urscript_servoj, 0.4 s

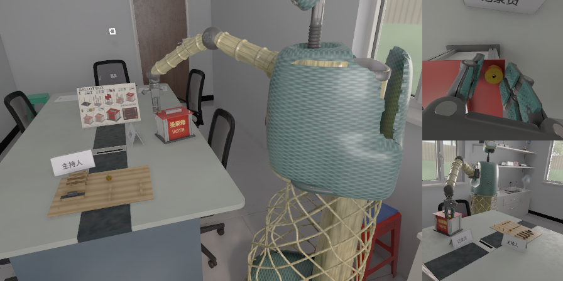R joints 113 23 2 53 -13 -59 139, 942 -542 188, 1 0 -100, 46 -89 1, 39. Torso joints 681. Base. Camera 115 1123 780, 25 -88 -41, -97 -26 -3
servoj([1.9766, 0.4083, 0.0385, 0.9248, -0.2261, -1.0216, 2.4217])
rq_move(165)
set_torso([0.681])
set_base([0.000, 0.000, 0.0000])

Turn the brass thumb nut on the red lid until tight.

servoj([1.9685, 0.4443, 0.1148, 0.9159, -0.3115, -1.0380, 2.0087])
set_base([0.000, 0.000, -0.0003])
